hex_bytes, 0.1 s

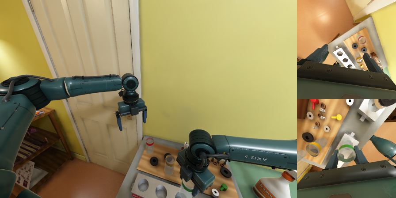R 151 443 204, 1 100 0, 45 0 -89, 47. L -75 312 387, 0 100 1, 89 0 46, 110. Base. Camera 587, 0 42 91, 100 0 0

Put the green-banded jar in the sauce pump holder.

7E97FE8138008008009CC800800800800800800000800800800
